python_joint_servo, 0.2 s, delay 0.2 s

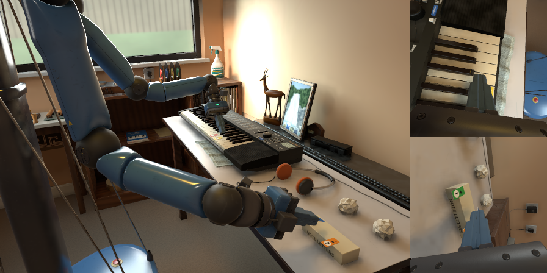R joints 48 4 80 63 -49 14, 535 -501 75, 91 -1 -41, 41 0 91, 0. L joints 4 27 67 35 -96 89, 595 125 87, 0 -57 -82, -100 0 0, 0. Torso joints 648. Base. Camera 160 -921 462, 30 89 -33, 94 -34 -5
right.servo_j([0.845, 0.077, 1.399, 1.099, -0.863, 0.240])
right.gripper.move(0.000)
left.servo_j([0.074, 0.467, 1.173, 0.614, -1.668, 1.545])
left.gripper.move(0.000)
torso.move(0.648)
base.move(0.000, 0.000, 0.000)

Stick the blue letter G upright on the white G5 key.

right.servo_j([0.658, -0.063, 1.704, 0.756, -0.866, 0.643])
